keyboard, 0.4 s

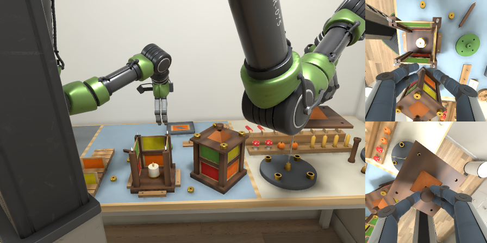R 371 264 699, 3 100 -5, 57 -6 -82, 16, tips 0 -17 145, 12 16 146, -12 17 145. L -85 381 855, 0 100 -7, 6 7 100, 28, tips 0 23 146, 12 -22 147, -12 -22 146. Base. Camera 624, -2 42 91, 100 4 0

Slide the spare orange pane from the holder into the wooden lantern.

R> d1 x15 B -74 90 1.5
